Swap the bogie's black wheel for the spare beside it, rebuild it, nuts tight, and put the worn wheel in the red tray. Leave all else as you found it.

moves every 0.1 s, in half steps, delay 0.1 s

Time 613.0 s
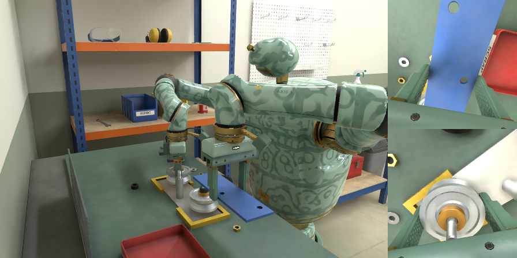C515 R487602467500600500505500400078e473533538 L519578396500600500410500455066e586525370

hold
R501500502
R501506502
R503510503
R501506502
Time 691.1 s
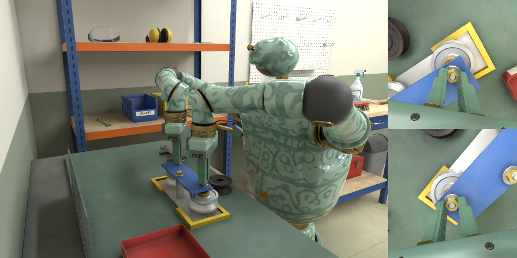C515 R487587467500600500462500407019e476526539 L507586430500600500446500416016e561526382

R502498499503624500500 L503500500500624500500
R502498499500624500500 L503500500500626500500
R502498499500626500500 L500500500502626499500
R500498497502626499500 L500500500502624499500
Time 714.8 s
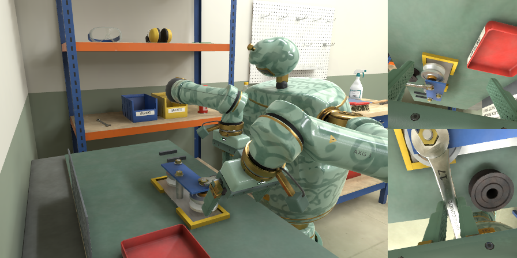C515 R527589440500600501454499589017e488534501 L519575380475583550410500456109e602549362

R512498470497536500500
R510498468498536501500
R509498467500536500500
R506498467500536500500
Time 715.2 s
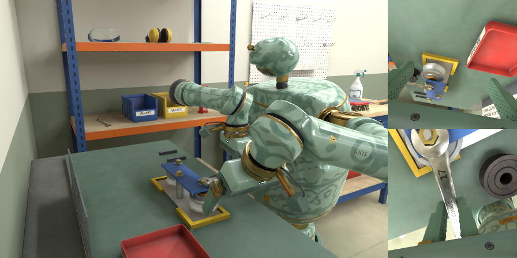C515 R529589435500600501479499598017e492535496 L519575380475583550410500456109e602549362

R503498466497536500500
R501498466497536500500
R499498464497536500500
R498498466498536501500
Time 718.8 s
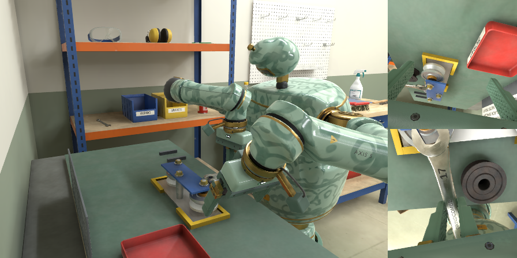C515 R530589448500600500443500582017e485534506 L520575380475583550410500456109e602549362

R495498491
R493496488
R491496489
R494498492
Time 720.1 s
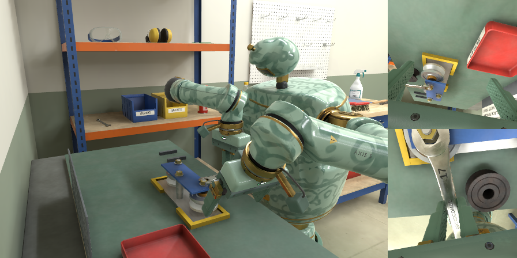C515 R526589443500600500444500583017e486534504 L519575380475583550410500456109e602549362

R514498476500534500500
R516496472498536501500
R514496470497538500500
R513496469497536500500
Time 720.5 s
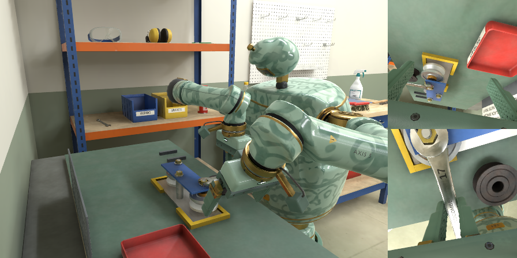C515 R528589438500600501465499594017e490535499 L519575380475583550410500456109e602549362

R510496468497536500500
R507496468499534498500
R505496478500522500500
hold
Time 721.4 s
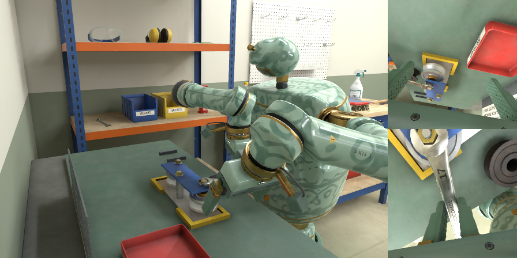C515 R530589433500600501489499599017e492536495 L519575380475583550410500456109e602549362

R514498511498490501500
R523496512
R529496513
R529494513
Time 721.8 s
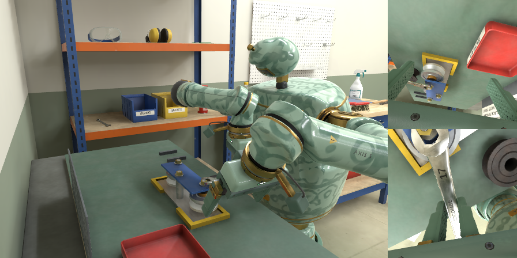C515 R533589435500600500485500599017e492535496 L519575380475583550410500456109e602549362

R523480509e503498497
R510466510500498500500
R492472528500490500500
R472488551500480500500
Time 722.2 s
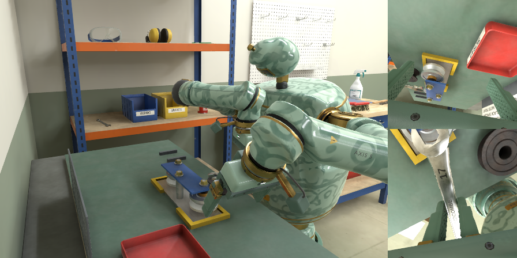C515 R536585437500600500483500599017e492533497 L520575380475583550410500456109e602549362

R457498571500470500500
R450498585500464500500
R449498589500462500500
R447498590501462502500
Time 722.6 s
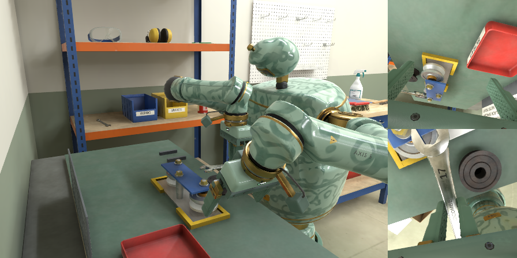C515 R527584452500600499462501592017e481533513 L519575380475583550410500456109e602549362

R447500590501462502500
R450498590500462500500
R449498589502462499500
R447500590503462500500
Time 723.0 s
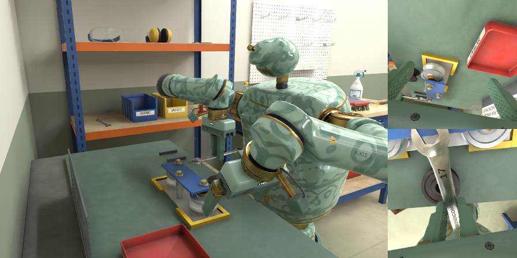C515 R516584470500600499438501579017e474532534 L519575380475583550410500456109e602549362

R447500590501462502500
R450500587500462500500
R457500577500466500500
R464506560501472502500
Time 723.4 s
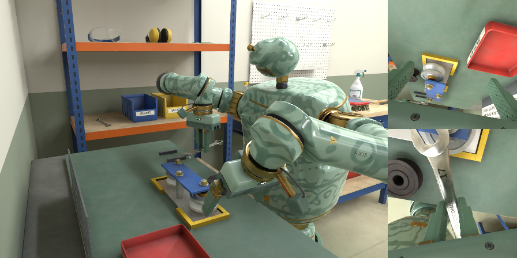C515 R505584488501600499419501559017e473533556 L519575380475583550410500456109e602549362

R475518536501482502500
R487526516
R495520504
hold
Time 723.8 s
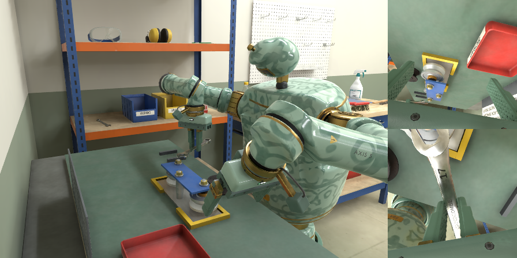C515 R501588494500600500413500550017e474535562 L519575380475583550410500456109e602549362

hold
hold
R498498491
R495500484
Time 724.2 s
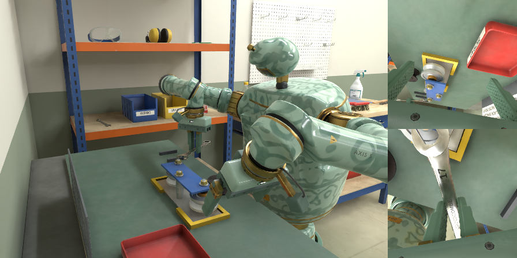C515 R500589494500600500414500550017e474535562 L519575380475583550410500456109e602549362

R494500479
R495498484
R498496488
R501498494
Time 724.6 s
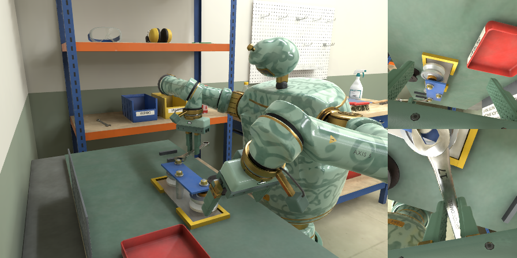C515 R499589490500600500414500551017e473535558 L519575380475583550410500456109e602549362

R502498499
hold
hold
R501498494
R497500490
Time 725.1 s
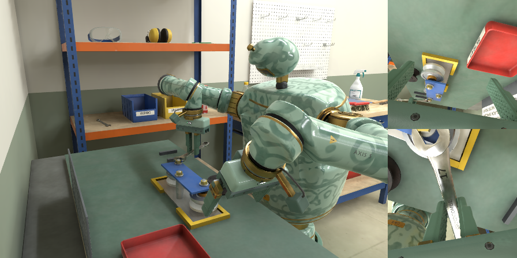C515 R499589490500600500414500551017e473535558 L519575380475583550410500456109e602549362

R497500487
R498500488500502500500
R510498487500516500500
R520498484500530500500
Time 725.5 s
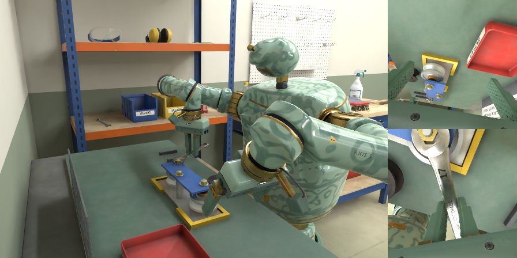C515 R499589487500600500416500554017e473535555 L519575380475583550410500456109e602549362

R526498481500536500500
R526496478499538498500
R527496476499540498500
R524496473499540498500
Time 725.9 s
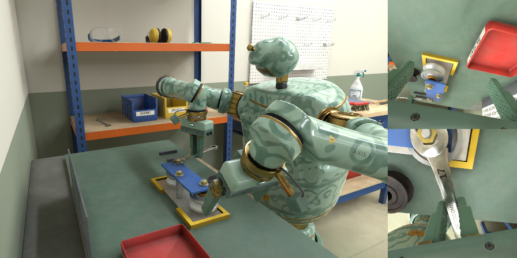C515 R504589483500600500433500574017e472536549 L519575380475583550410500456109e602549362

R521498472500540500500
R519498469500540500500
R517498468499540498500
R516496466499540498500
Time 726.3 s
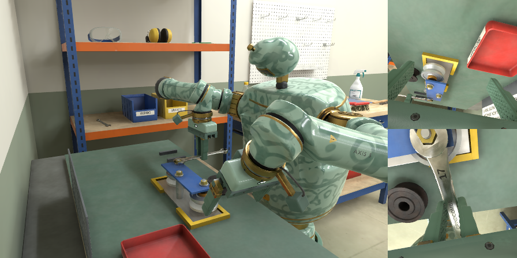C515 R508589478500600501456499590018e472537541 L519575380475583550410500456109e602549362

R513496466498540501500
R509496464498540501500
R506496464497540500500
R505496462497538500500
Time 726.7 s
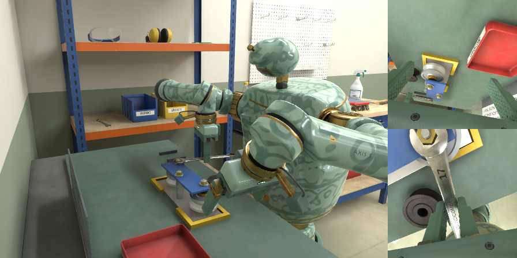C515 R510589472500600501482499598018e473538534 L520575380475583550410500456109e602549362

R502498462498540501500
R500496462498540501500
R497496461497540500500
R494496461497540500500
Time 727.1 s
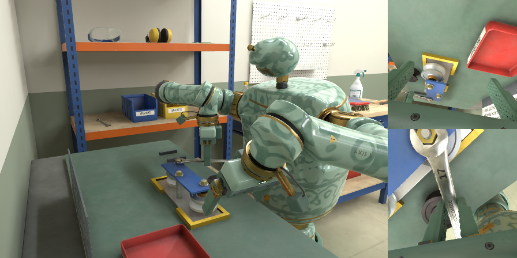C515 R511589466500600501510499600017e474539528 L520575380475583550410500456109e602549362

R491498461498540501500
R488498460498540501500
R485498463498540501500
R484498464497540503500
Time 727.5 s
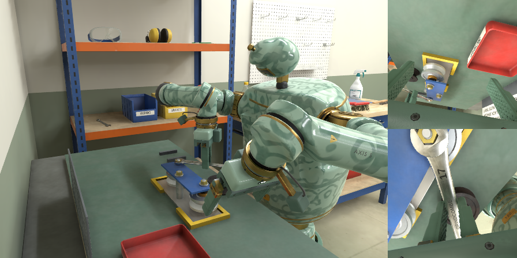C515 R510589459501600501537499593017e475541523 L520575380475583550410500456109e602549362

R481498464497540503500
R481498467497536503500
R484498477497524503500
hold
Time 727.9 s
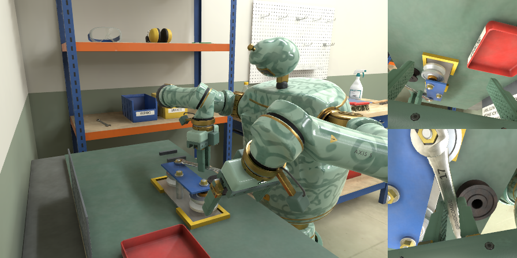C515 R507589454501600501557499582017e476542520 L520575380475583550410500456109e602549362

hold
hold
R499498498498492501500
R505498503498482501500
R517498502498484501500
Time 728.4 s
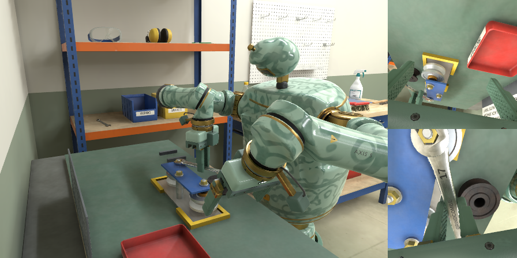C515 R507589454501600500556499583018e476541520 L520575380475583550410500456109e602549362

R526498497
R532496492
R529494492
R522478492
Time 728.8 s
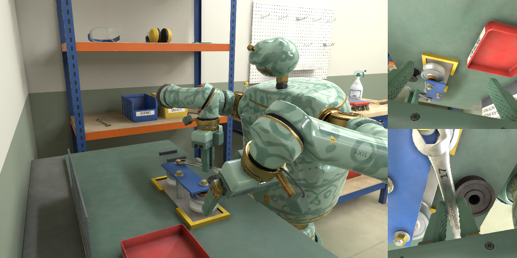C515 R512589454500600500552500585017e477541517 L519575380475583550410500456109e602549362

R514466499500498500500
R507472502
R503488500
hold
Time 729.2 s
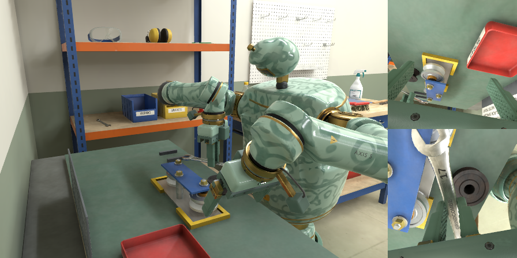C515 R515584453500600500551500586017e478538516 L520575380475583550410500456109e602549362

hold
R494478515500502500500 L503502532498486488500
R487462534500506500500 L503506567497470477497
R472470564500512500500 L505508594493458469500
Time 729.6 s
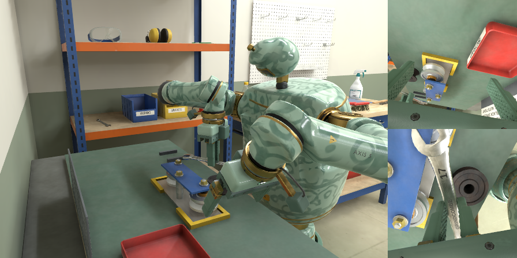C515 R514582454500600500552500586017e477536519 L520576384476584548414504450107e602549362

R463494587500518500500 L504508606492452468500
R456506598501520502500 L505512610492448468500
R456510601501520502500 L505512610492448468496e450458512
R456508601503520500500 L506510611490446469500
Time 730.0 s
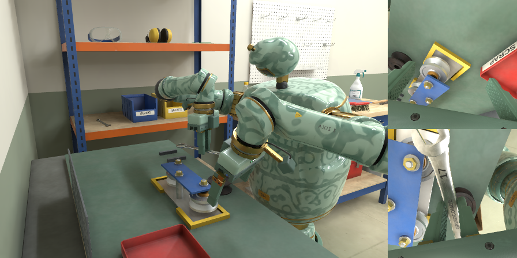C515 R506580472500600499562501579017e472538539 L520578406482591536439518423102e595543363

R456510601502520499500 L506508611490444472500
R456512601502520499500 L506510611488444476500
R456514601501520502500 L505510610487444477497
R457520600501520502500 L505510610487442477500
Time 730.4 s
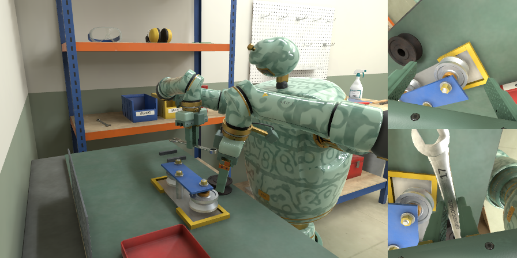C515 R496583492500600499572500569017e473541564 L521580428488597522477519405099e579530371

R458528597501520502500 L505514610486442480500
R456534595502520499500 L506532601486442483500
R458536594502520499500 L505550591484442487496
R460536593501522502500 L505558576486446489500
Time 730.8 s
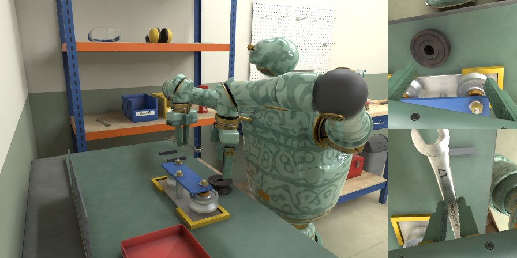C515 R487589512501600499582500558017e481547587 L521586450496600508520509402095e560516389

R461538591501520502500 L504552559488456492500
R463538582501518502500 L502532534495474497500
R469540569500516500500
R480542542
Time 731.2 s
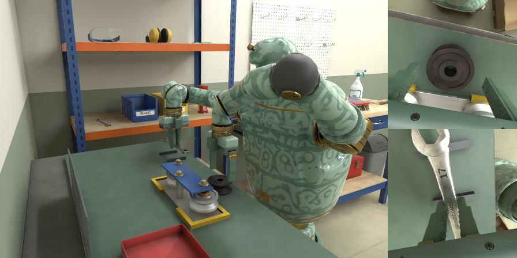C515 R478597530500600499589500546017e493552603 L522595461500600500545500411095e551513400

R493544516501504502500 L502500499500500500500
R498536504 L500500500
R500524500
hold
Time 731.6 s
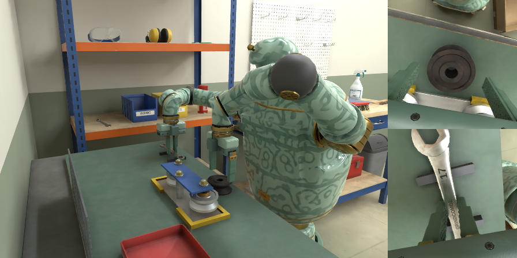C515 R476606534500600500590500544017e495554605 L522595460500600500545500411095e551513400

R502502499
hold
hold
R503500500500500500527
hold
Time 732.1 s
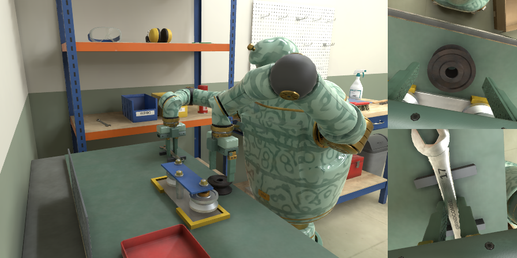C515 R476606534500600500590500544017e495554605 L522595460500600500545500411095e551513400

hold
R500498500
R500494500 L500502500
R500472500 L497522500
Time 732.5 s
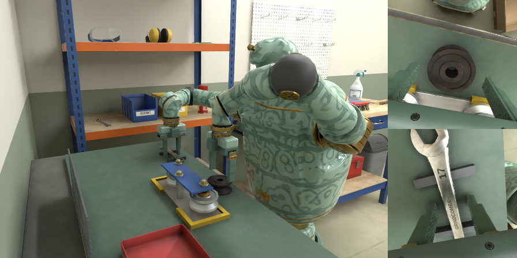C515 R476606534500600500590500544044e495554605 L522595460500600500545500411095e551514400

R500448500 L496544498
R500432500 L496556498
R503426500 L499554498
R503426500 L501534502
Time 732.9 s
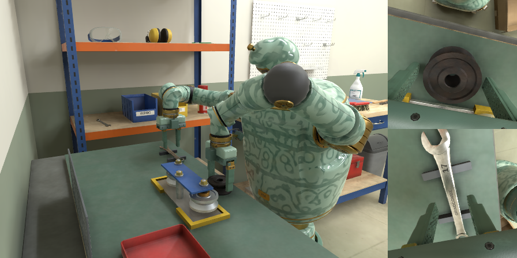C515 R476593534499600500590501543044e494551604 L521605460500600500545500411095e547519401

R503432500
R502458499
R500484500
hold
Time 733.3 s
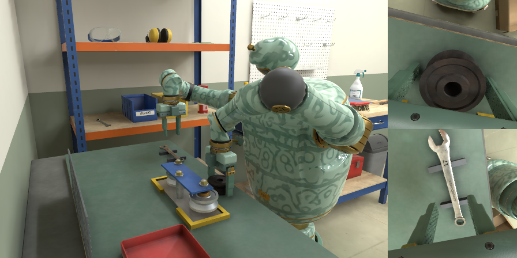C515 R476584534499600500590501543044e493548602 L521607460500600500545500411095e546520401

R501500502 L500500500500500500460
L502500499500500500460
L500500500500500500460
L502500499500500500490
L502500499500500500490
L502500499500502500490
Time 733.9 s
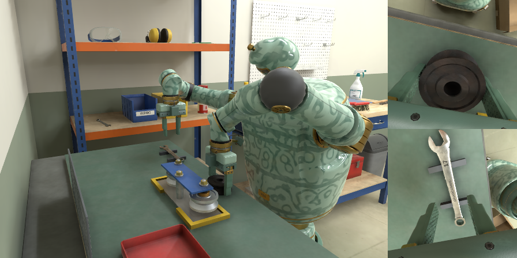C515 R476584534500600500590500543044e493548602 L521607460500600500545500411079e546520401

hold
L500498500500500500500
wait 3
L500470500
L499442496
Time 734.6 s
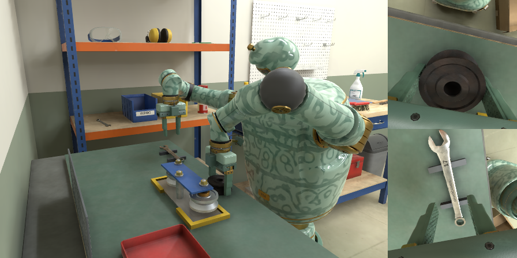C515 R476584534500600500590500543044e493549602 L521606460500600500545500411079e547520400

L493420485
L487410469
L477410449
L467418431
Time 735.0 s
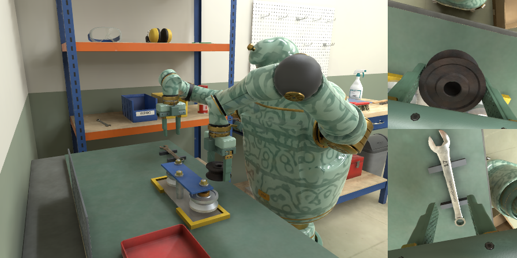C515 R476584534500600500590500543044e493548602 L518589454500600500544500410079e555512396

L460442414
L456466402
L455484397
L454490396
